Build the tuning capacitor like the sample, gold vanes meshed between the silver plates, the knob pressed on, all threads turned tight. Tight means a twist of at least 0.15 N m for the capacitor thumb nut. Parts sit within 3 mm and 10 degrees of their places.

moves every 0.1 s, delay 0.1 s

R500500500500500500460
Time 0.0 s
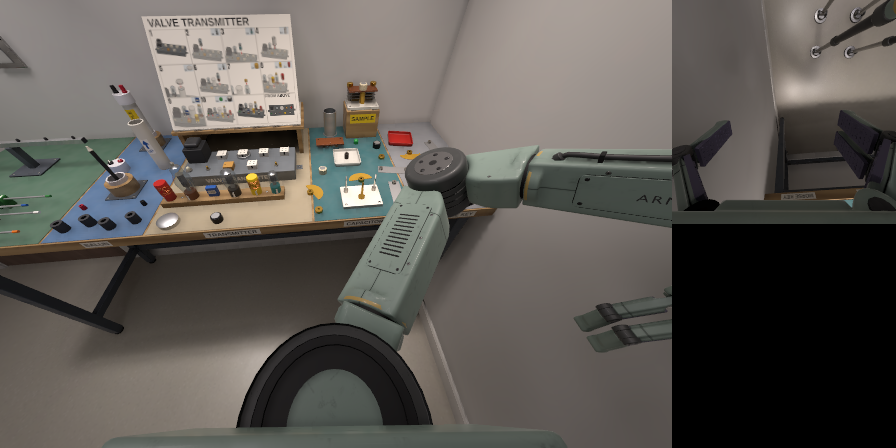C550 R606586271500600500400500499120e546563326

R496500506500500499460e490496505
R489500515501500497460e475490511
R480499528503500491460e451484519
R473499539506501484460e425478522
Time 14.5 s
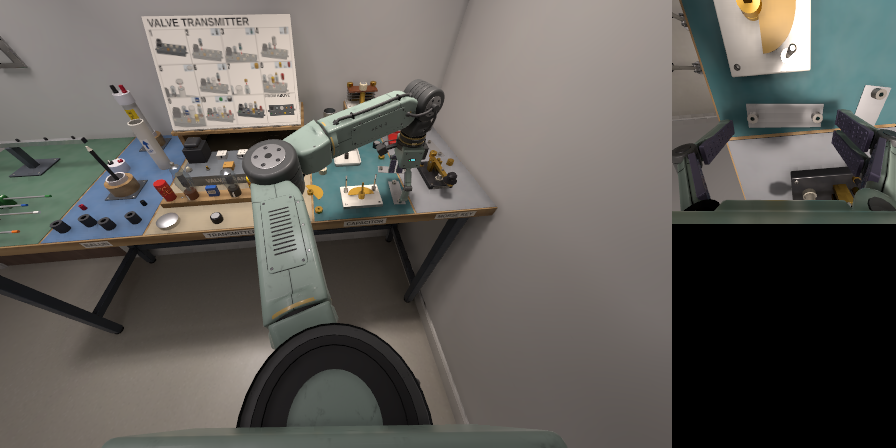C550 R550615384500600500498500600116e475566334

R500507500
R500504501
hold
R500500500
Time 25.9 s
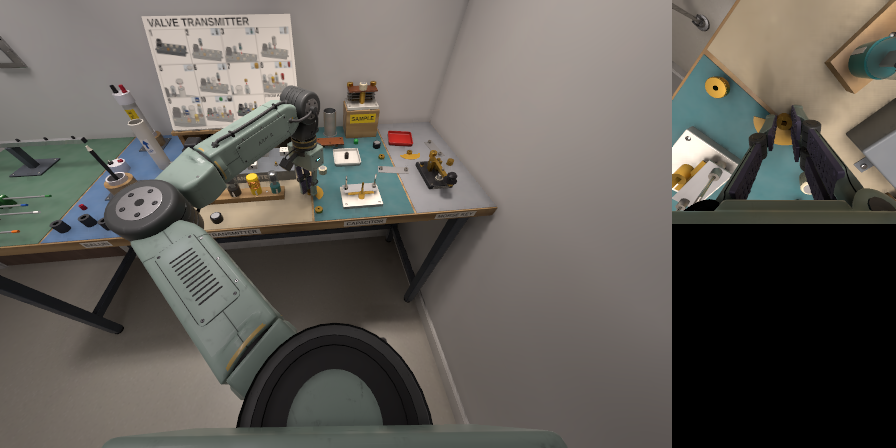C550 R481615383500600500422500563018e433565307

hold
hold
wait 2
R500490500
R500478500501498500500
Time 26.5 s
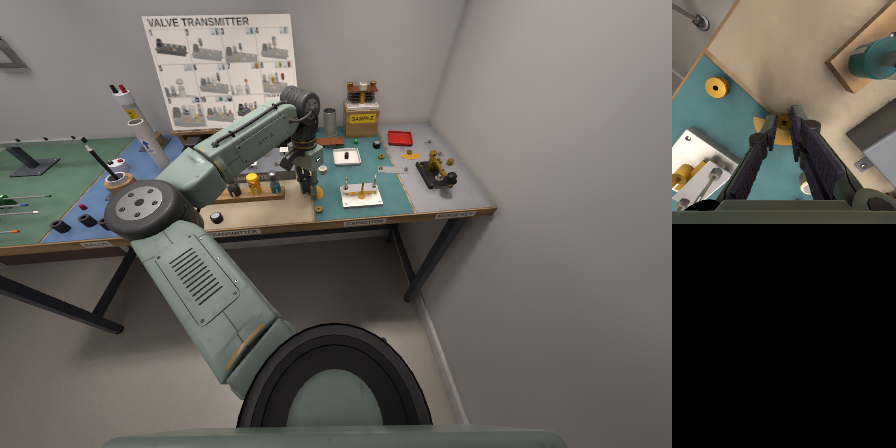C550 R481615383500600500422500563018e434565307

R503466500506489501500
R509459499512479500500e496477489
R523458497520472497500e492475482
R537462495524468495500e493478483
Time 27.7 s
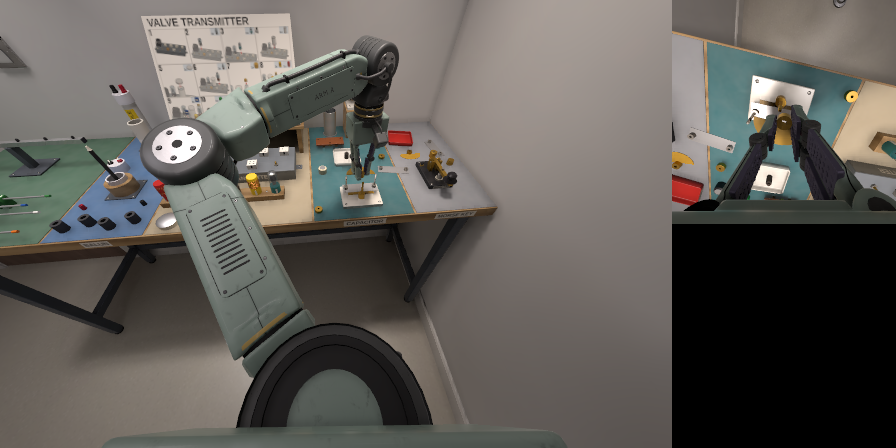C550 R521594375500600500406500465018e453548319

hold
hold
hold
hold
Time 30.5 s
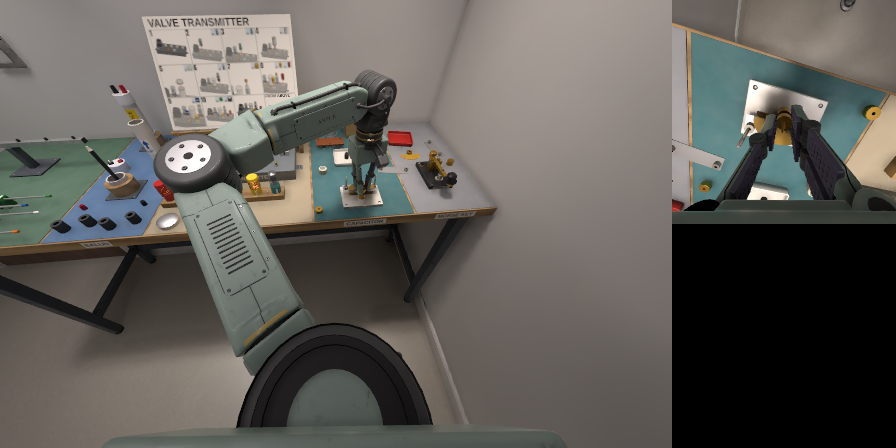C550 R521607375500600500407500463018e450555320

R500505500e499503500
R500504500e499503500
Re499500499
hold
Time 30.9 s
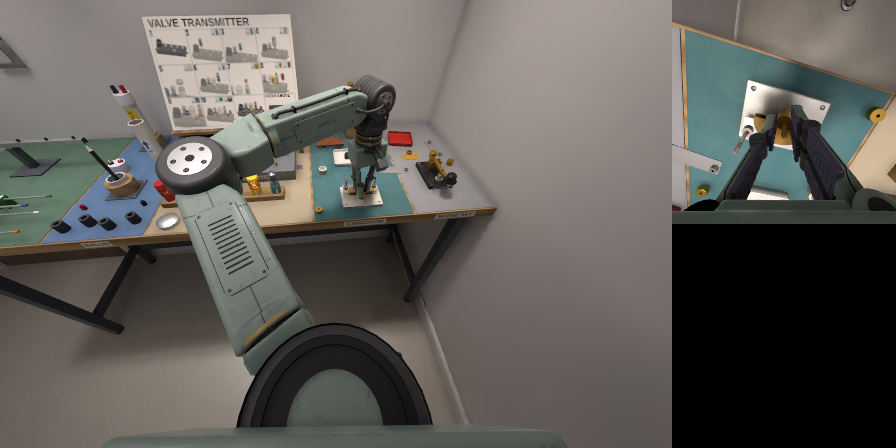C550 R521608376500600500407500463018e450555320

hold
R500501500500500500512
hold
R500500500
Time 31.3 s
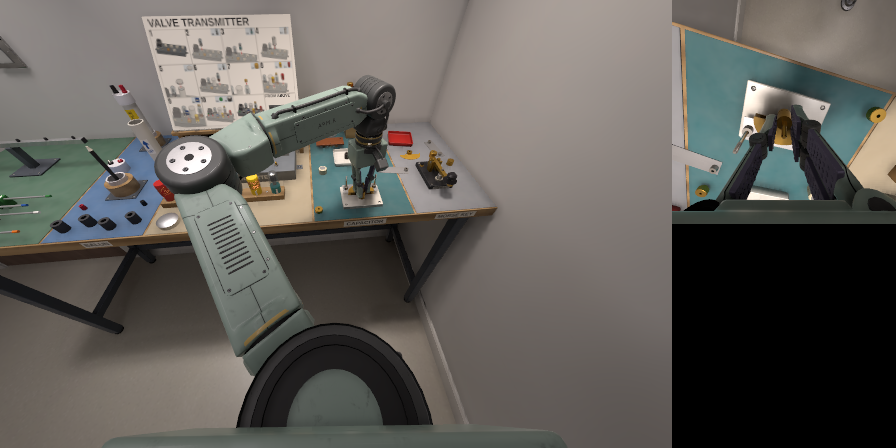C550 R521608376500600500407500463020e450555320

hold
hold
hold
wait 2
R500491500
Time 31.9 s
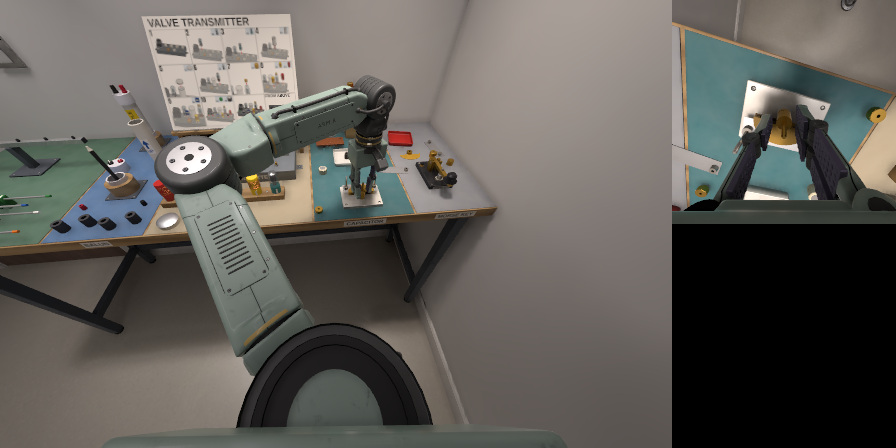C550 R521608375500600500407500463030e450555320

R500481500
R500474500
R501473502501501500500
R509474511505504499500e509486501
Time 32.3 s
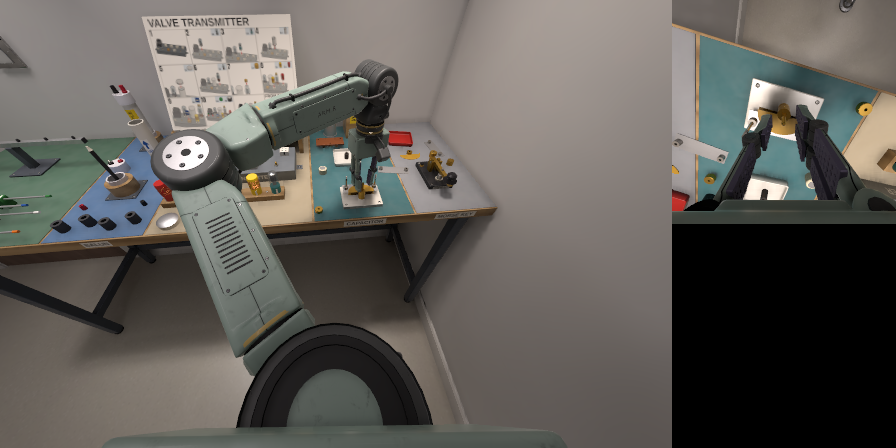C550 R521599376500600501407501463030e451551319

R518477521511508498540
R528484532520512497540
R535492541526514496540
R538499543521514498540e517504512
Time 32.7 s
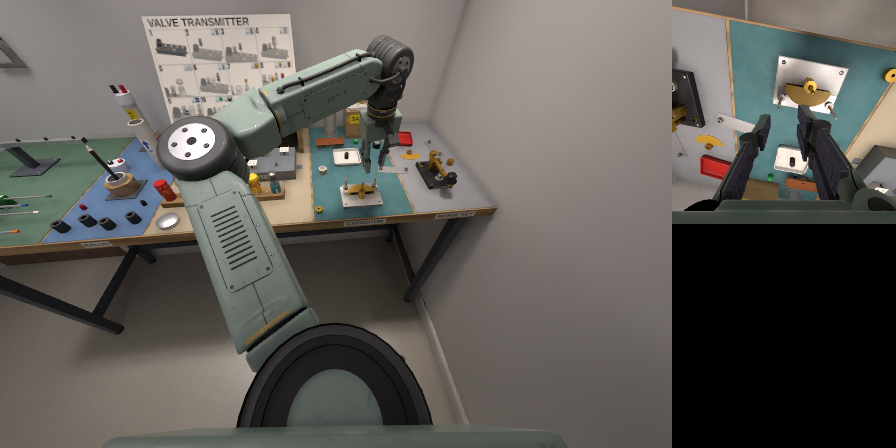C550 R532591388506597526403511480042e456549321

R539504543514514500540e528505518
R536514539507513501540e532511520
R531524534504512502540e530516518
R521528524503510502540
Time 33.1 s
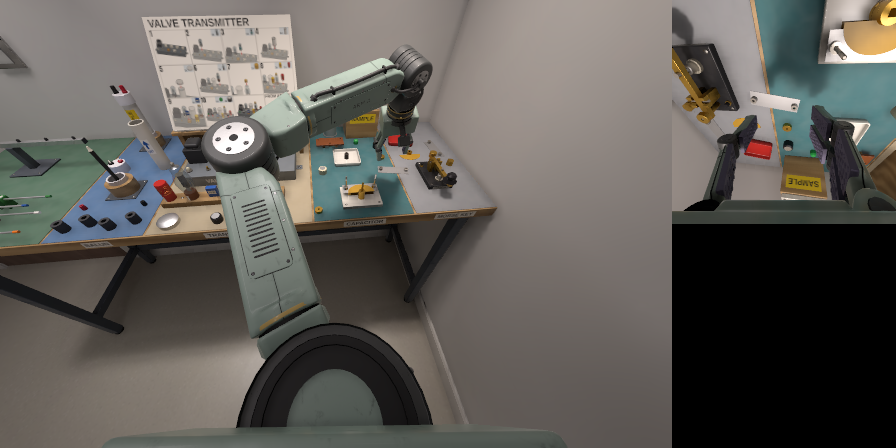C550 R547596405511593536401512501077e469553329

R511526512503508502540
R503519504502505502535
R500512501
R500505500500501500500
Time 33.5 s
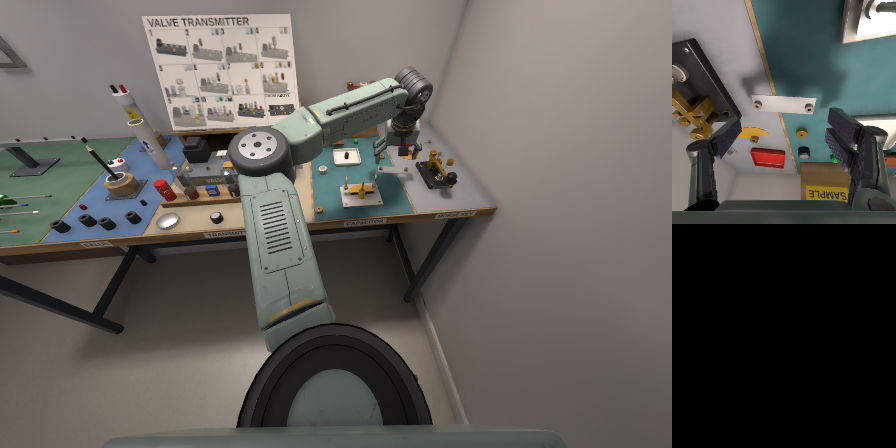C550 R550604408511592537401509509112e471558331

R500502500
hold
hold
hold
R501504504494500502496
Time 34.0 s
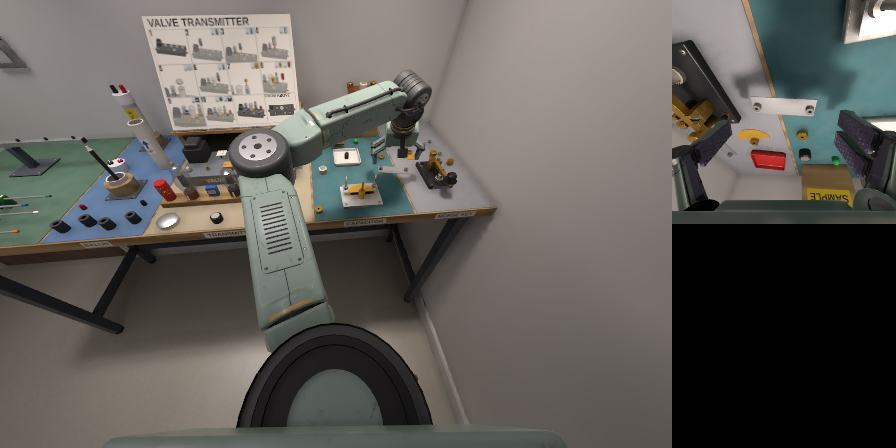C550 R550605408512592537401509509120e471558331

R503508507487500505500
R505512509481500506500
R505514509480500506500
R504516508482500506500
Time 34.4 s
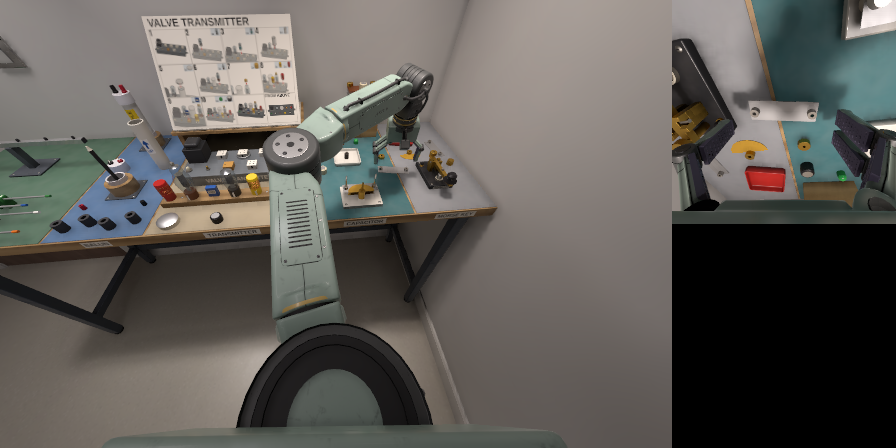C550 R551609412505599513400504508116e489561336

R503517506486500505500
R502516503493500503500
R500514501498500501500
R499509501
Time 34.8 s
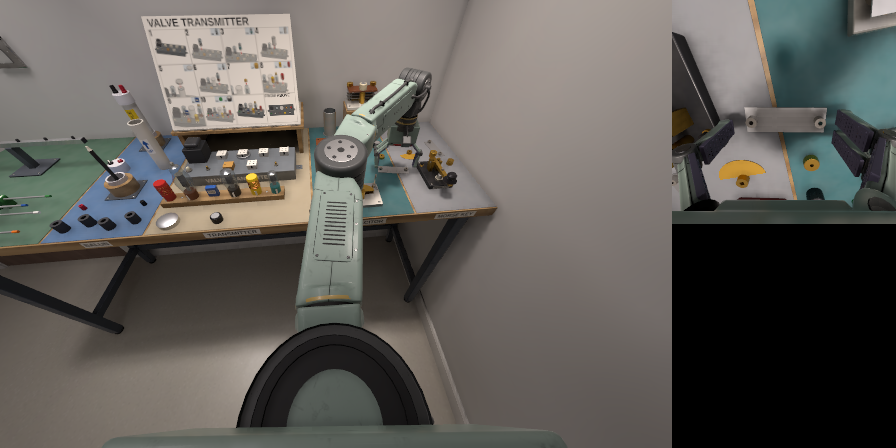C550 R552616413500600500400500508116e504565338

R499505501
R500503501
R500501500
hold
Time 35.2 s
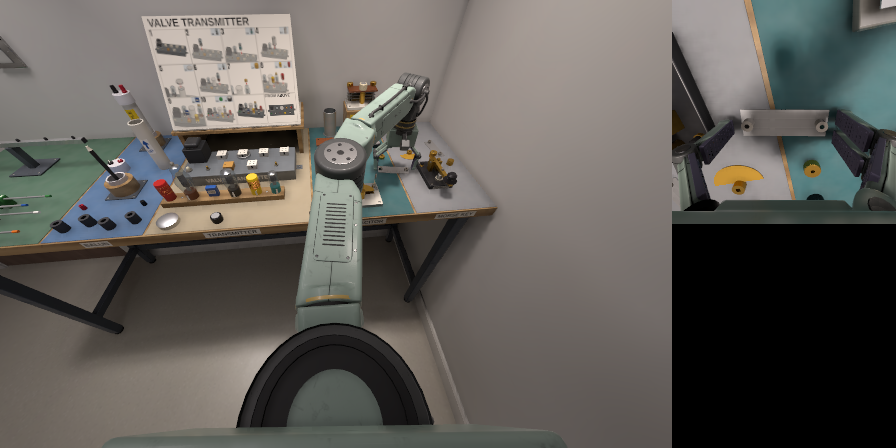C550 R552618413500600500400500508116e503566338

hold
R500500500500500500469
hold
hold
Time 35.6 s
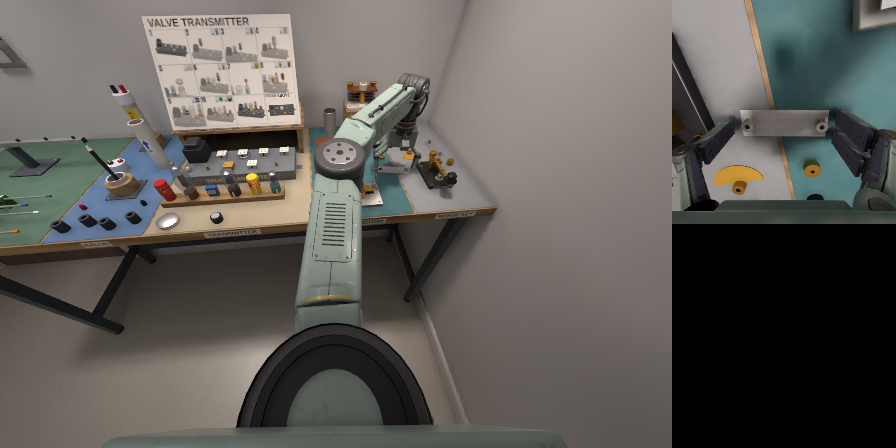C550 R552618413500600500400500508112e503566338

hold
hold
hold
hold
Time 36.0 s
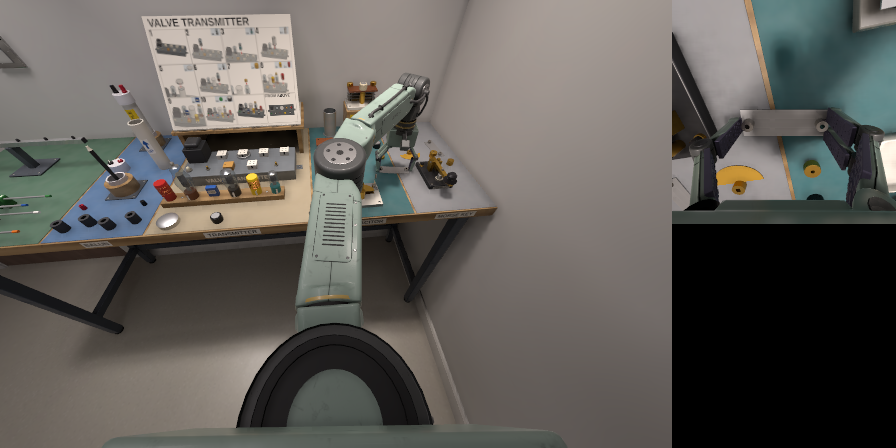C550 R552618413500600500400500508100e503566338

hold
hold
hold
R500491500
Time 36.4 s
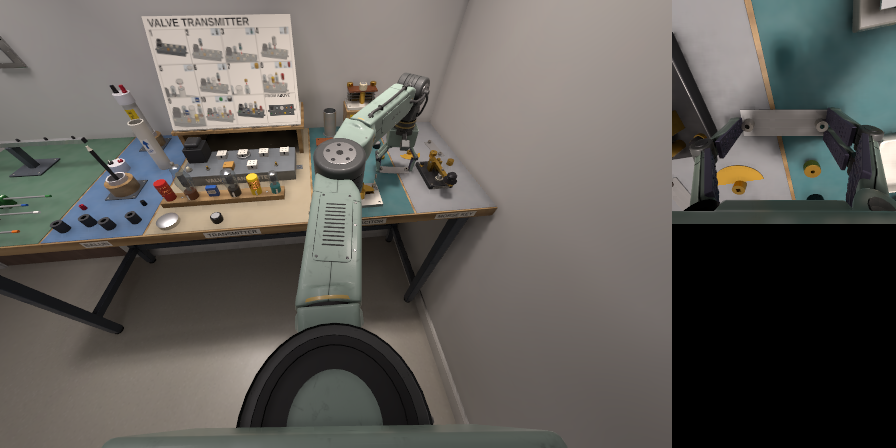C550 R552618413500600500400500508099e503566338

R500481500501500500500e502487499
R499470499504499499500e491481498
R497463498507498498500e478479496
R492464495512497496500e455479493
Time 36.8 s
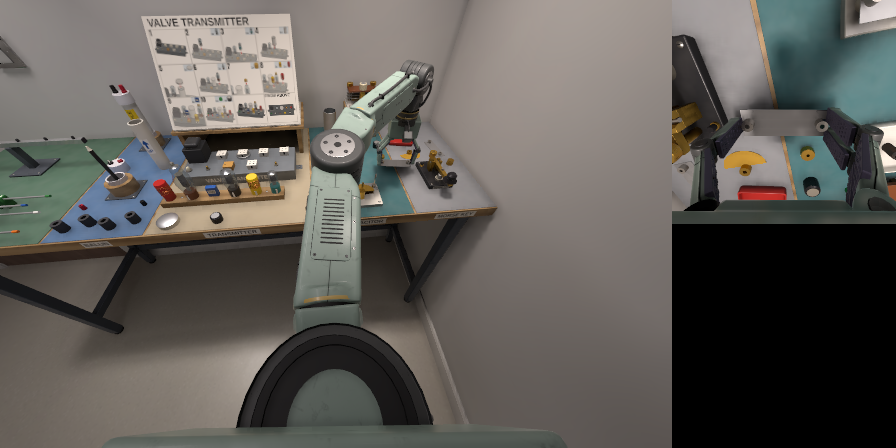C550 R552606413501600506400501507099e499559337

R488467491516497495500e440480488
R484469486518497494500e436480483
R476474478515496495500
R467481469510495497500
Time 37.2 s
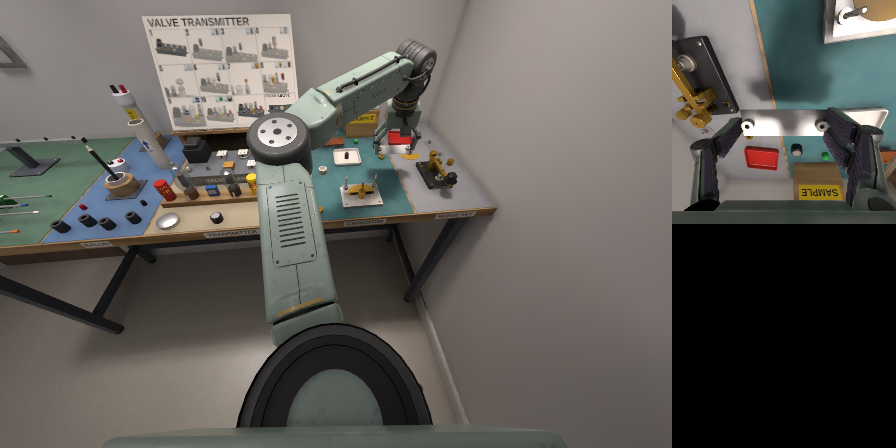C550 R545593407507595530400507502099e473550330

R461491463497495500500
R460499461483495503500e478494487
R461505462476495505500e489497493
R464508464476496505500e492501496
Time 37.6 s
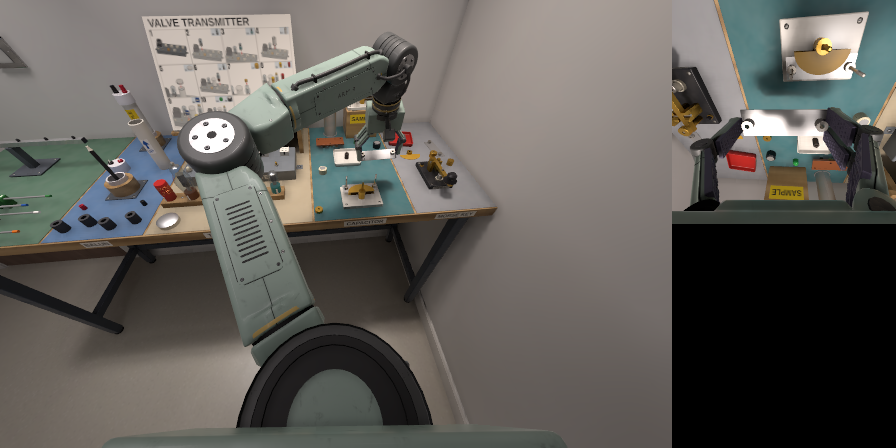C550 R528592391503599516400504494099e459548323

R474512474483497503500e492505497
R484516485491498502500
R494514495
R498508499
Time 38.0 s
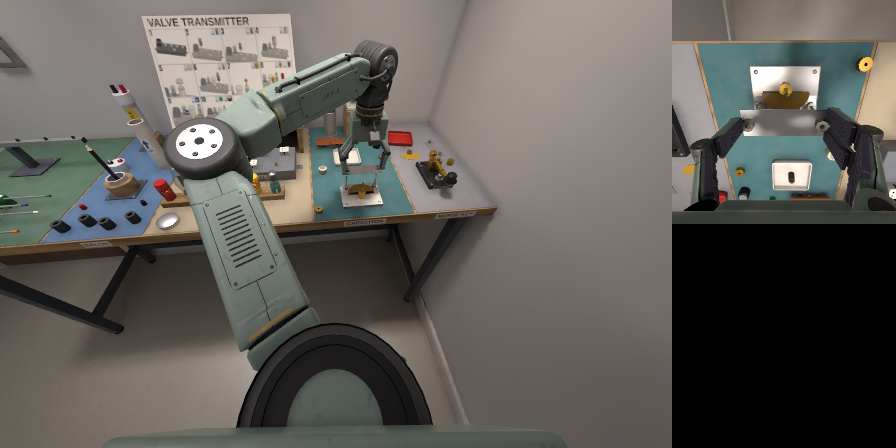C550 R520597383500600501400500490099e456550321

R500503500
hold
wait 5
R500501500
R500503500499500499500
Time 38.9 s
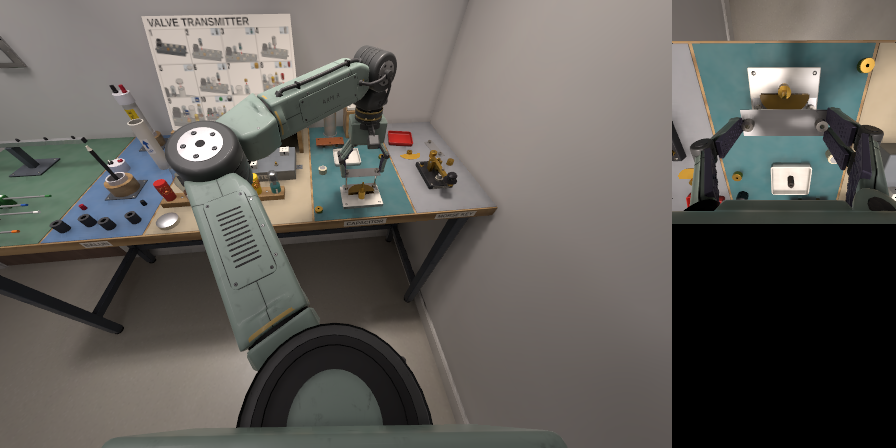C550 R520598383500600501400500490099e455551322

R500505500
R500506500
R500505500
R500505500
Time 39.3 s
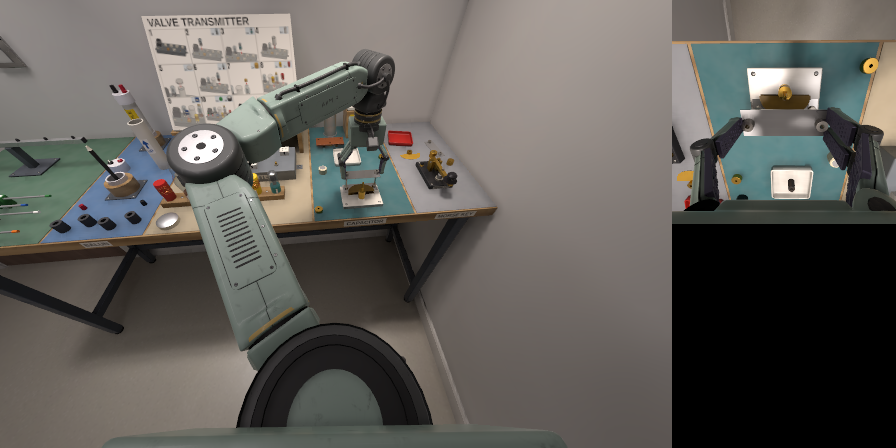C550 R520600383500600500400500491099e455552322

R500506500
R500506500
R500505500
R500505500
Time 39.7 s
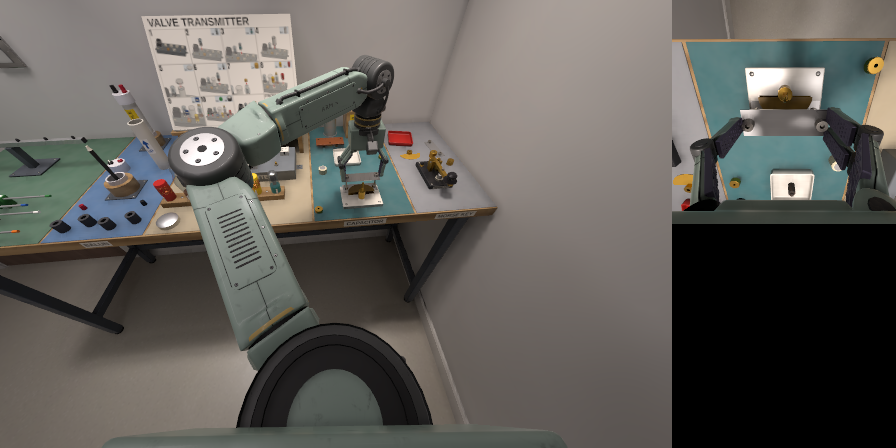C550 R520602383500600500400500490099e455553322

R500506500
R500506500
R500506500
R500505500
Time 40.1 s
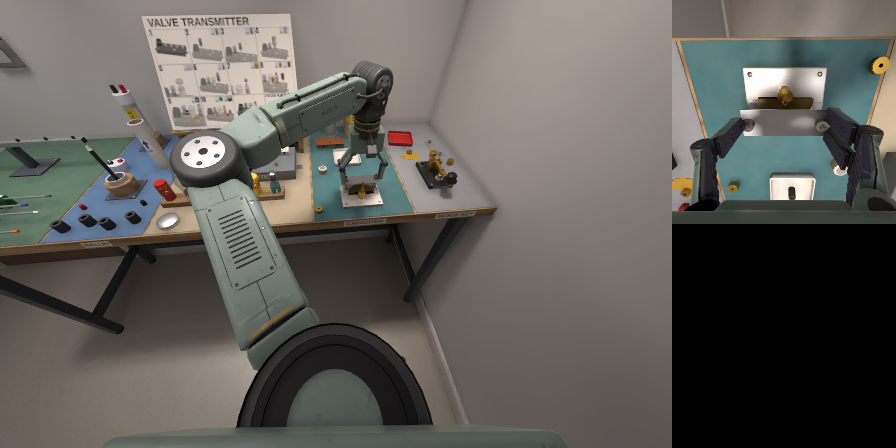C550 R520605383500600500400500491099e454555322

R500505500
R500505500e499499499
R500506500
R500505500
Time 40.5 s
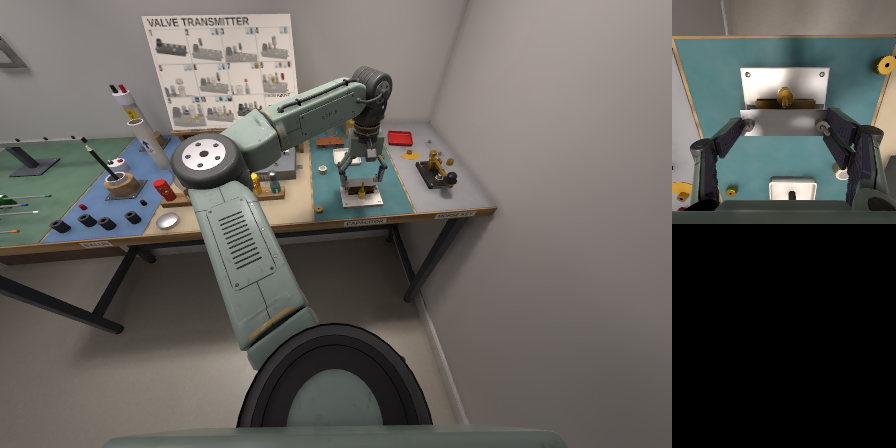C550 R520607383500600500400500490099e454555322

R500506500
R500505500
R500504500
hold
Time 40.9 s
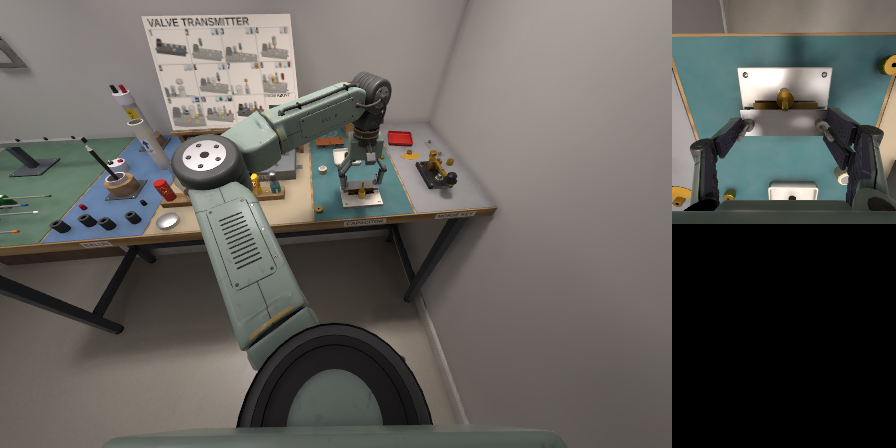C550 R520609383500600500400500490099e454556322

hold
R500501500
hold
R500501500500499500511
hold
R500500500
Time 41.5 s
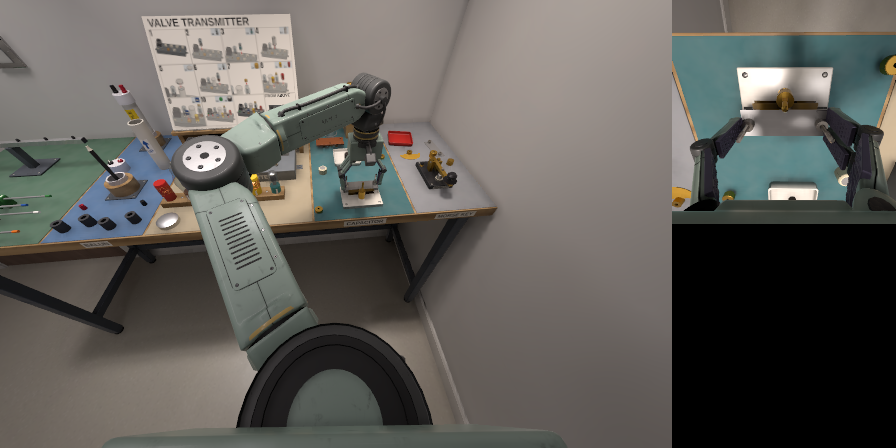C550 R520609383501600500401500490101e454556322

hold
hold
hold
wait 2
R500491500
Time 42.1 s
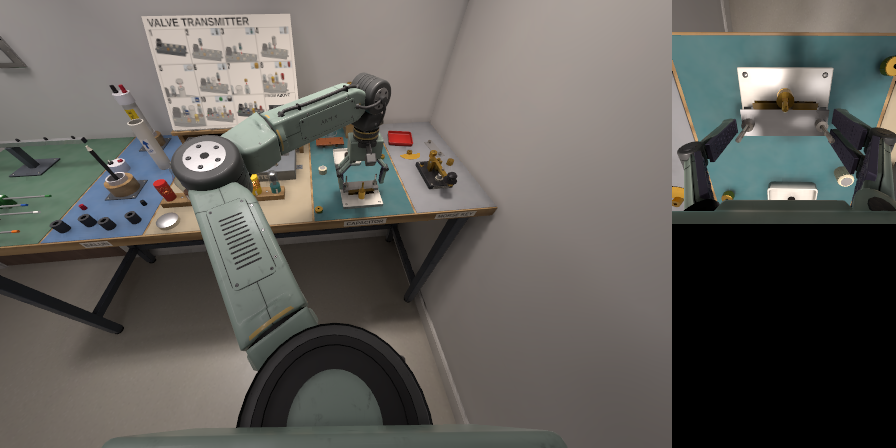C550 R520609383500600500401500490110e454556322

R500482500
R500474500
R500470500503500500500e501483495
R500469501511500499500e491480487
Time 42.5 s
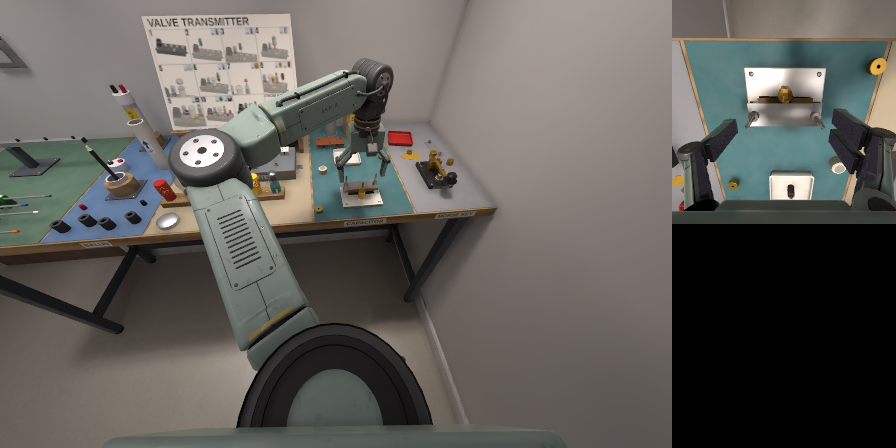C550 R520599383501600501401501490110e454552321

R500470501518500498500
R500473502520501497500
R500479502518501497500
R500486501513500498500
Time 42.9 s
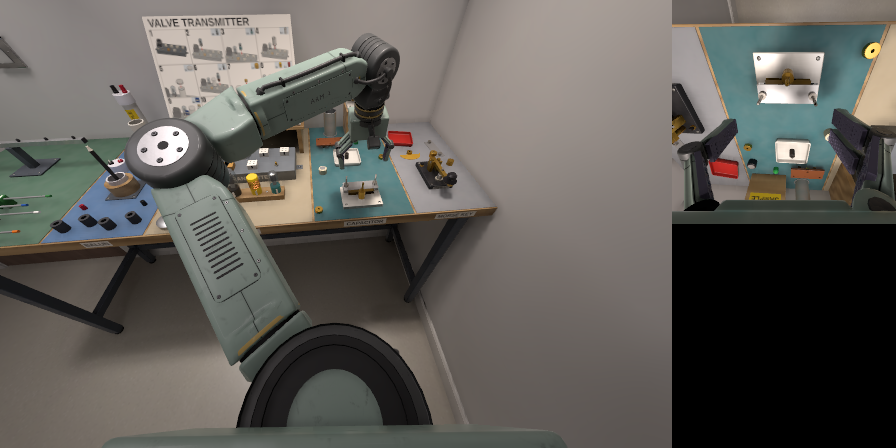C550 R520588384504596528401507491110e447546314

R500492501507500499500
R500496501503500499500
hold
hold
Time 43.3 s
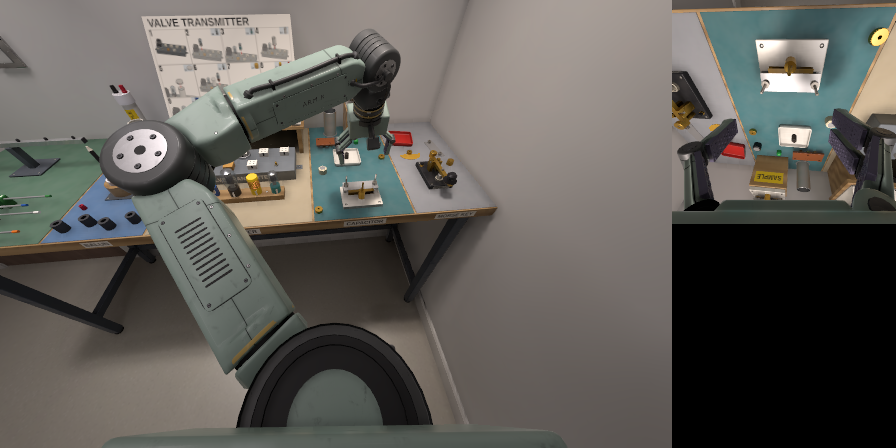C550 R520586384505594534401509492110e445546312

hold
B502498500
B507493500
R501501500 B514486500
B521478500
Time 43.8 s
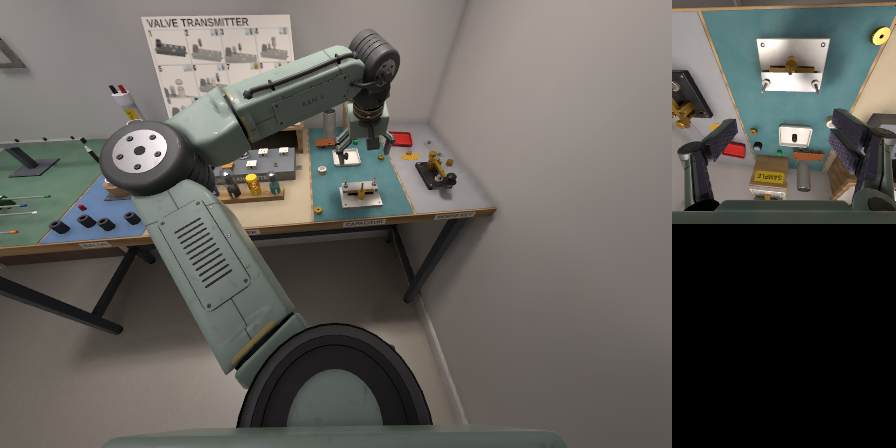C550 R520586384506594534401509492110e446546313

B528471500
B533466500
B536463500
B537462500
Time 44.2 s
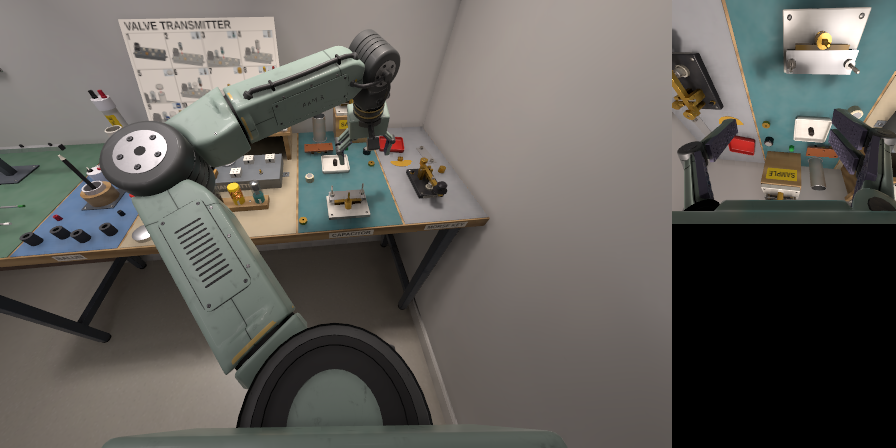C550 R520586384506594534401509492110e447546314

B538461500
B538462500
B535464500
B530469500
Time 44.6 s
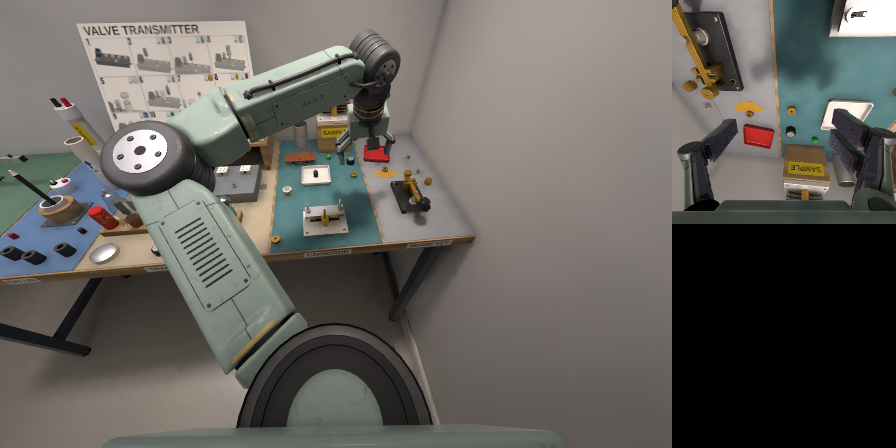C550 R520586384505594534401509492110e446546313

B525474500
B518482500
B510490499
hold
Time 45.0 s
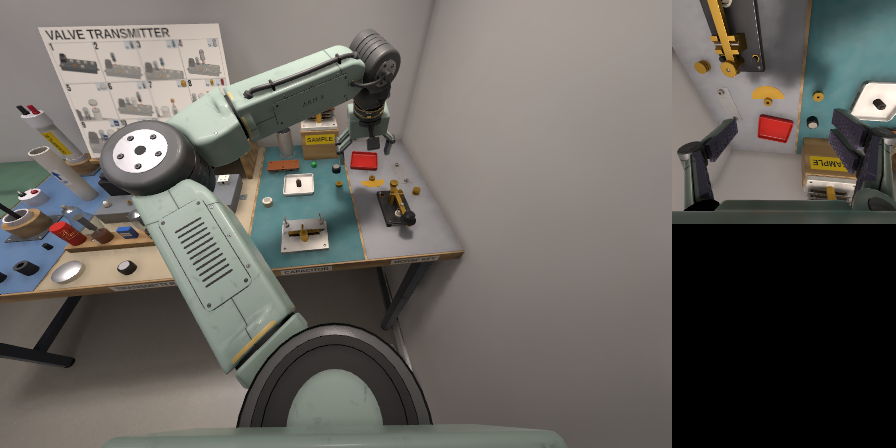C550 R520586384505594534401509492110e445546312

hold
hold
hold
hold
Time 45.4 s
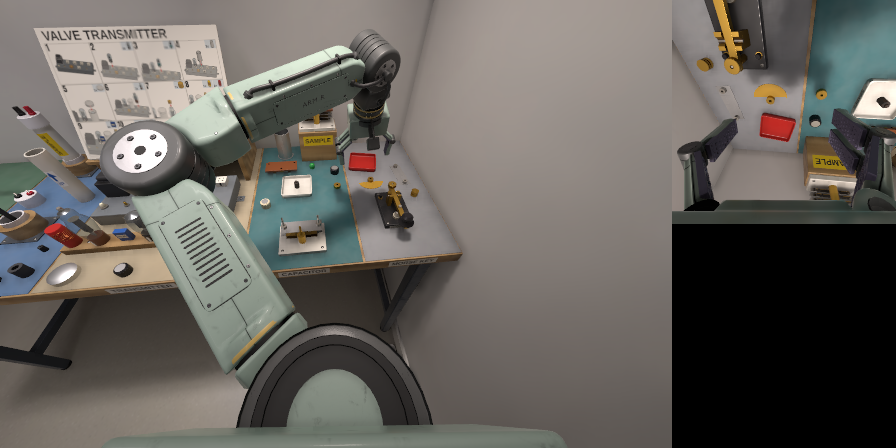C550 R520586384505594534401509492110e445546312

hold
hold
R504507504500499500460
R509515509501498499460
R514523514501498498460
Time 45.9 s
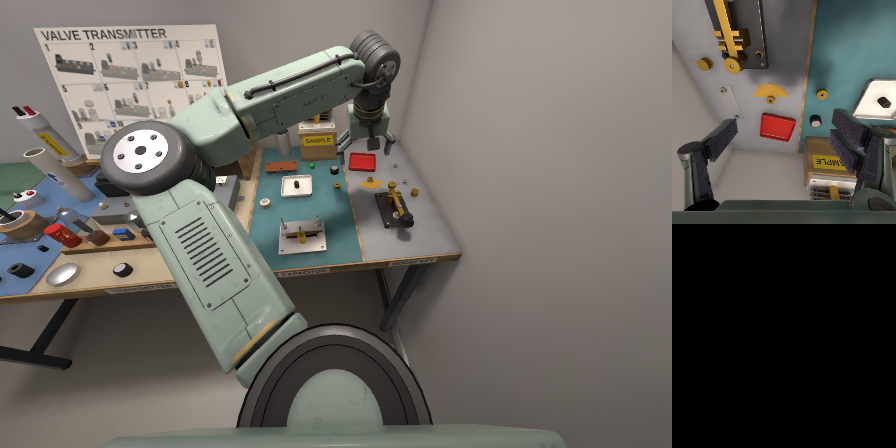C550 R522588385505594534401509491109e446547313

R516527516501498498460
R513524513501498498460
R510518509501498498460e505506506
R505511504501499499468
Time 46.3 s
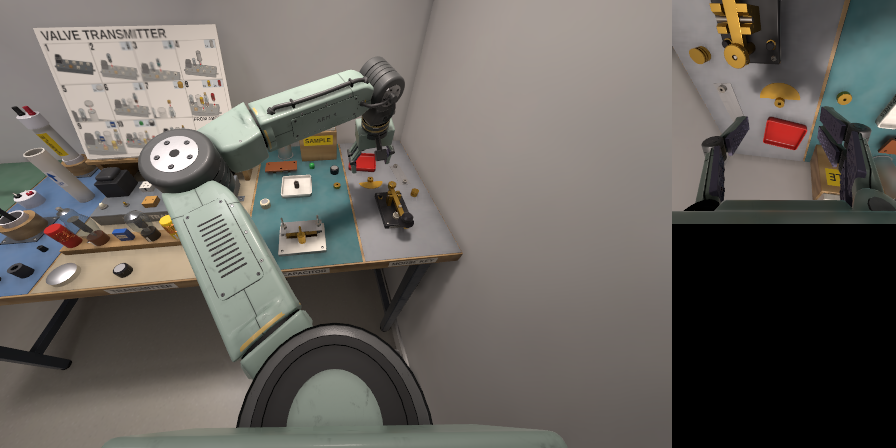C550 R527598391507593535401512488078e449552318

R502506502501499500500
hold
R500501500
hold
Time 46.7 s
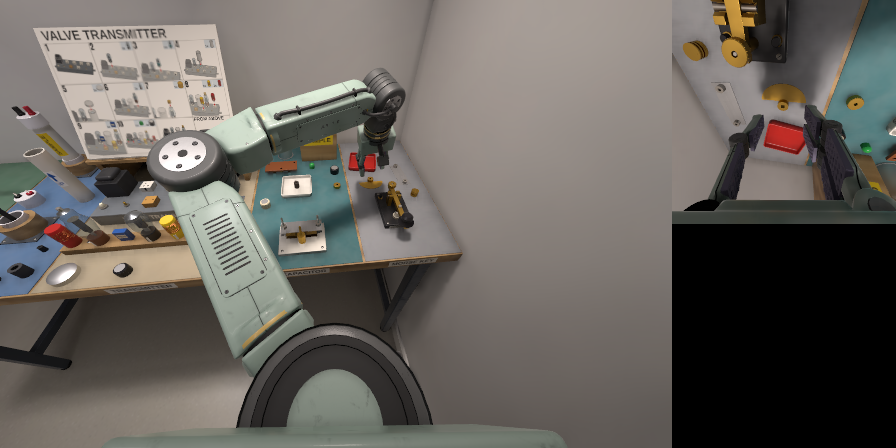C550 R528601392507593536402512487051e450552318

hold
hold
R501505504493501501485
R502511509486501503500
